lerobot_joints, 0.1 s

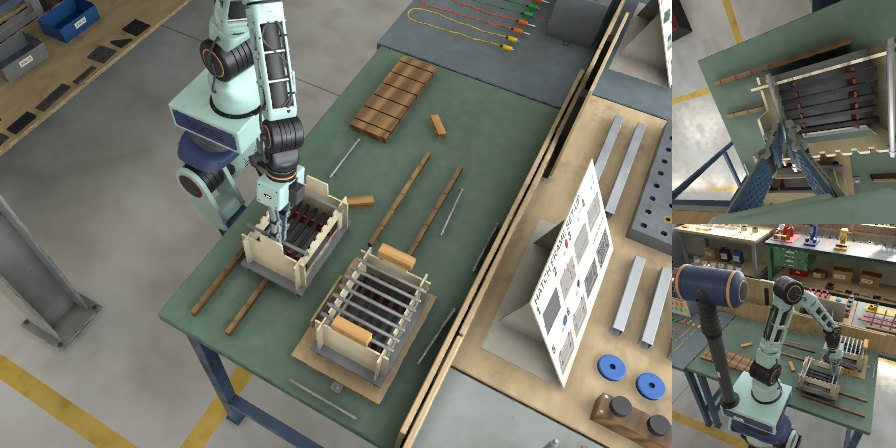R joints 12 18 -27 128 -2 29 -35, 325 -278 158, 0 -21 -98, 1 98 -21, 7. Torso joints 404. Base. Camera 797 -844 1231, -28 50 -82, 87 49 0
{"j1.pos": 12.3, "j2.pos": 18.2, "j3.pos": -27.2, "j4.pos": 127.5, "j5.pos": -2.5, "j6.pos": 28.8, "j7.pos": -35.2, "grip.pos": 5, "t1.pos": 404.5, "forward.pos": 0.0, "left.pos": 0.0, "turn_left.pos": 0.0}

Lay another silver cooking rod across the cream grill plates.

{"j1.pos": 12.6, "j2.pos": 20.0, "j3.pos": -26.4, "j4.pos": 128.2, "j5.pos": -1.7, "j6.pos": 26.5, "j7.pos": -35.2, "grip.pos": 0, "t1.pos": 404.5, "forward.pos": -0.1, "left.pos": 0.0, "turn_left.pos": 0.0}
